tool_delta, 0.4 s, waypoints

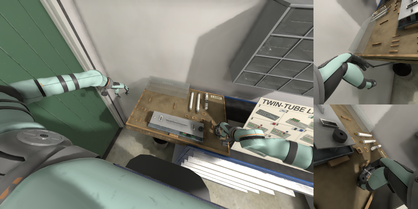R 343 559 232, 0 100 0, 5 0 100, 17, tips 13 23 104, 21 53 106, 5 54 105. L -221 502 469, 1 100 0, -80 0 -60, 37, tips 13 -14 105, 20 -64 105, 6 -64 105. Base. Head 18 52. Camera 1561, 0 79 61, 100 0 0

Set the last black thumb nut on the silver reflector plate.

R508502449500500500485t501512497i499495499m500496498 L500500500500500500501t500500500i500500500m500500500 B500500500 E500500
